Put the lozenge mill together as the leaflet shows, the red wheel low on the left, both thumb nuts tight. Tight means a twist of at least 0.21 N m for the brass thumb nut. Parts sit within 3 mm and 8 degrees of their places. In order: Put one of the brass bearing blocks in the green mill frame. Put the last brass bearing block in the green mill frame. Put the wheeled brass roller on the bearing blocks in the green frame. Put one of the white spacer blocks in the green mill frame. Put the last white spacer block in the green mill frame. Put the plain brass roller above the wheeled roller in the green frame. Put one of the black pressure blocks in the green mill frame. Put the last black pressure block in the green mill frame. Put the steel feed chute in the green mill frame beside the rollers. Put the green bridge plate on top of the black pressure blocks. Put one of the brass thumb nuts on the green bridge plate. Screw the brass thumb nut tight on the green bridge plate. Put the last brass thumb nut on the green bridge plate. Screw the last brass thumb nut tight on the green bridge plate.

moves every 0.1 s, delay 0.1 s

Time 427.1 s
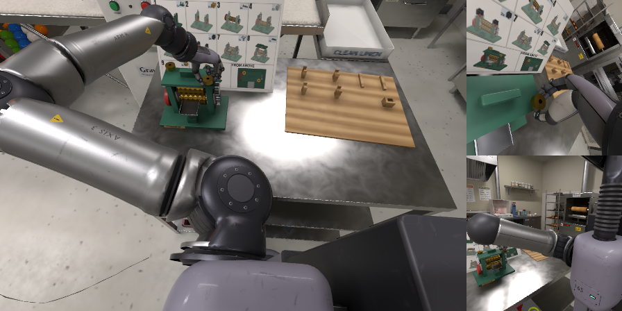C560 R482603372500600500588500548028t506518603i520559605m505558605r492536548e433548291 E414560

Rt505497501r500498505
Rt504500501i500501500r500500505
Rr500500503
Rt501501500
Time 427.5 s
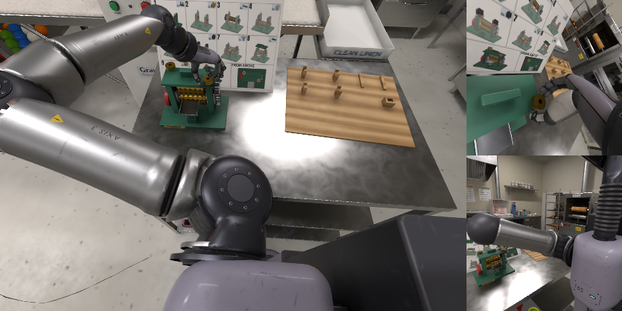C560 R482603372500600500588500547040t512513605i520565605m505565605r492534554e433548291 E414560

Rr500500501
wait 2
R500499499501480500500
R500499499501460501500
R500499498501447500500
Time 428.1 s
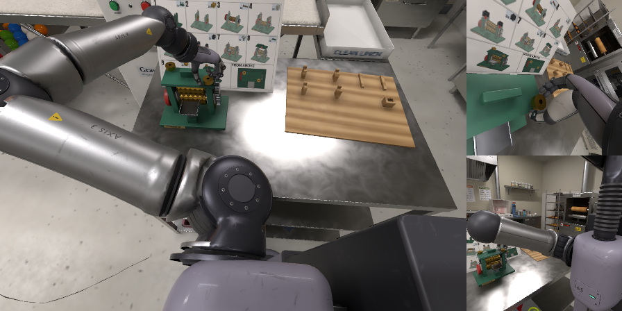C560 R482604372500600500582500557039t512513604i520565605m505565605r492534555e434546291 E414560

R501498498501445500500e571413505
R501499498501454499500
R501499499501466499500
R500499499500479499500
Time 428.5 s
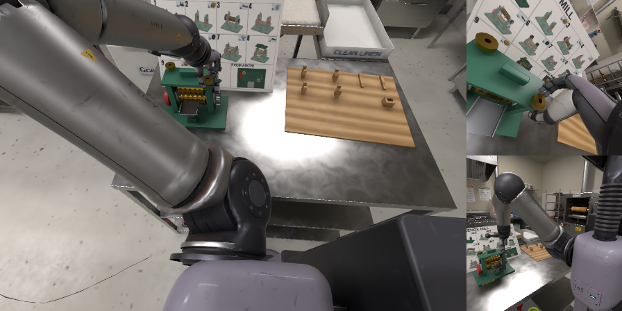C560 R482603372500600500537500593039t512513604i520565605m505565605r492534555e453520291 E414560

hold
R499499499500496500500
hold
hold
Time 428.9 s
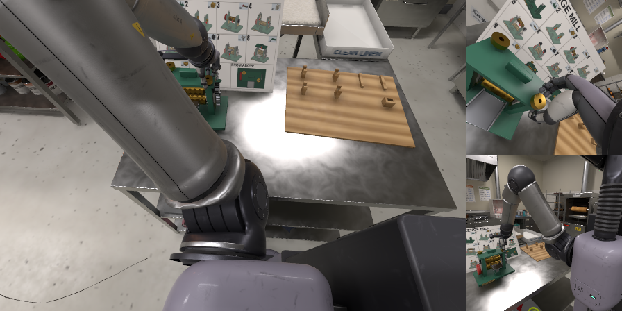C560 R482603372500600500525500597039t512513604i520565605m505565605r492534555e465512293 E414560

Rt500502500i500499500m500498500
Rt500510500i500490500m500490500
Rt500512500i500488500m500488500
Rt500511500i500489500m500489500
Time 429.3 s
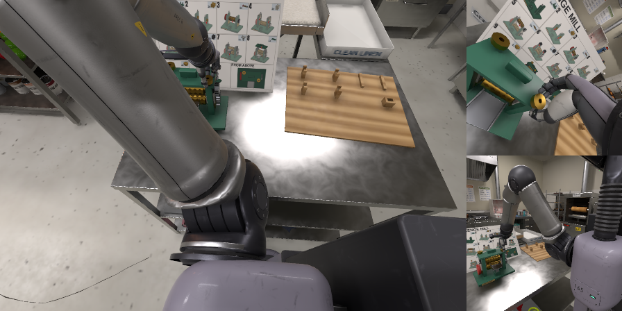C560 R482603372500600500525500597028t512518605i520559605m505559605r492534555e466512293 E414560

Rt501506498i499500499m500499498
Rt503521492i498493496m500493495r500500498
Rt505535483i498485493m499487492
Rt505537482i498483494m499485493r500500497
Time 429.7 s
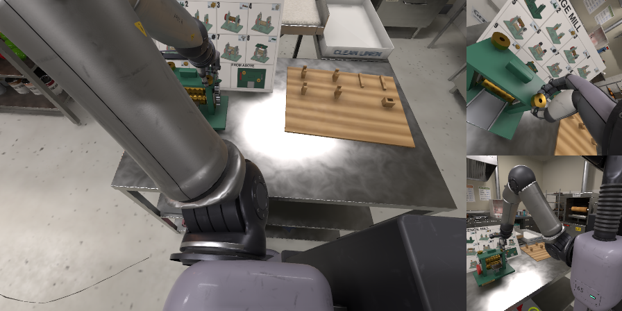C560 R482603372500600500525500597022t512522604i520556604m505556604r492534554e466512293 E414560

Rt506537481i497481493m499483492
R500498501500512500500i497480493m500482492r500500498
R500498501500528500500r500500498e437540488
R500498500500542499500m500483493r500500498e420562486
